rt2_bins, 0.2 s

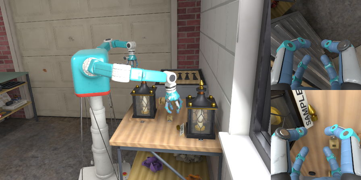R 510 -460 125, 18 4 -98, -27 96 -1, 48, tips 0 -30 123, 31 0 123, 0 31 124, -30 0 123. L 340 369 236, 0 1 -100, -98 17 0, 33, tips 0 23 123, 23 0 123, 0 -23 123, -23 0 123. Base. Camera 170 -1642 645, 9 95 -30, 99 -11 -6

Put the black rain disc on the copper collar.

0 132 122 113 134 128 99 158 128 128 128 128 128 128 128 128 128 128 128 128 128 128 128 128 128 128 188 128 128 128 128 128 128 128 128 128 128 128 128 128 128 128
